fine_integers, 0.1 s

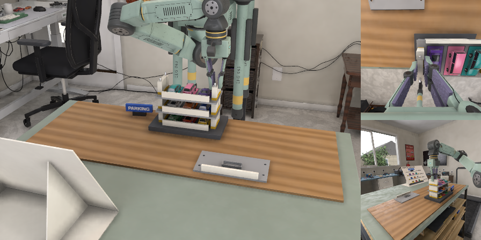R 534 124 180, -1 4 -100, 0 -100 -4, 13. Base. Camera 1725 356 646, -86 -26 -45, -28 96 -1
53438,12411,18022,-31041,-13,81,1329,0,0,0

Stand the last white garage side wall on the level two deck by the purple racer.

53438,12411,17922,-31041,-13,83,2347,-10,-7,0
